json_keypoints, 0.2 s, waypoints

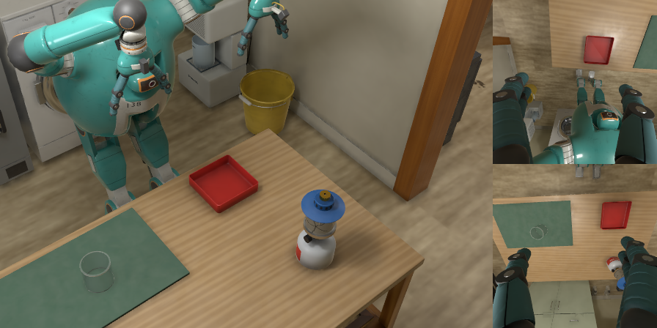R 471 -192 483, 0 0 -100, 0 100 0, 126, tips 0 -75 146, 12 74 147, -12 74 147. L 470 199 485, 0 0 -100, 0 -100 0, 126, tips 0 75 145, 12 -74 147, -12 -74 147. Base. Camera 1531 -763 1469, -53 46 -71, 63 77 3
{"right": {"points": [471.2, -191.7, 602.5, 471.2, -264.9, 482.6, 471.1, -118.8, 482.4], "thumb": [0.0, -74.9, 145.6], "index": [11.5, 73.6, 146.7], "middle": [-11.5, 73.6, 146.7]}, "left": {"points": [470.1, 199.0, 604.5, 470.2, 125.7, 484.7, 469.9, 271.8, 484.4], "thumb": [0.0, 75.1, 145.4], "index": [11.5, -74.1, 146.5], "middle": [-11.5, -74.1, 146.5]}, "base": [0.0, 0.0, 0.000]}

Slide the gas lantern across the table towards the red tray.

{"right": {"points": [468.2, -193.6, 604.5, 468.5, -266.6, 484.4, 468.5, -120.5, 484.5]}, "left": {"points": [466.9, 197.2, 607.1, 467.4, 123.9, 487.2, 467.1, 270.0, 486.9]}, "base": [4.5, 2.8, -0.005]}
